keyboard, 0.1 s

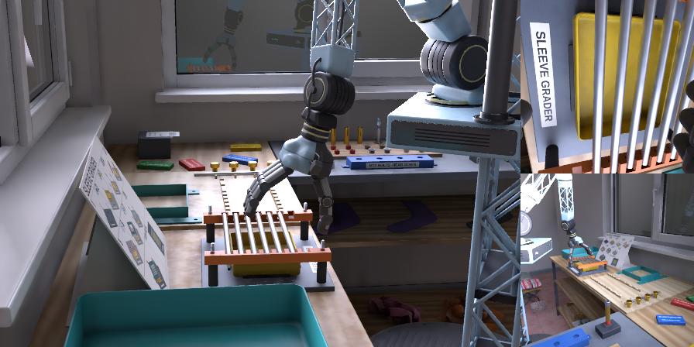R 61 510 1458, -30 95 -3, -95 -31 -8, 147, tips 0 -87 176, 30 83 178, 0 83 178, -30 84 178. Base. Camera 627, 0 28 96, 100 0 0

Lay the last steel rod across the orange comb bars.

> a7 r12 w17 e2 l1 x17 thumb 0 3 0 index 0 -3 0 middle 0 -4 0 ring 0 -4 0
